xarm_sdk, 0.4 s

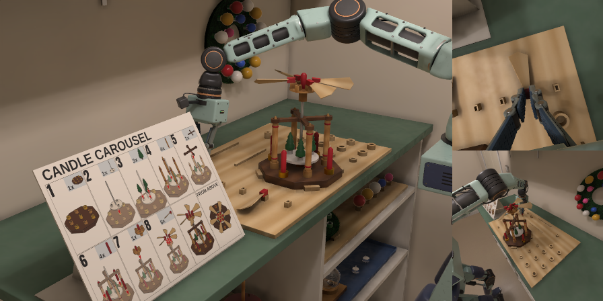R 646 243 58, 0 23 -97, 100 -1 0, 11. Base. Camera -272 1395 649, 55 -76 -35, -81 -59 0
arm.set_servo_cartesian([646.3, 243.0, 58.4, -179.9, -13.2, 89.6])
arm.set_gripper_position(66)
base.move(0.0, 0.0, 0.0)

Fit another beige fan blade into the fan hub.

arm.set_servo_cartesian([642.2, 244.8, 126.6, -180.0, -13.5, 78.1])
arm.set_gripper_position(0)
base.move(-0.1, 0.0, 0.0)
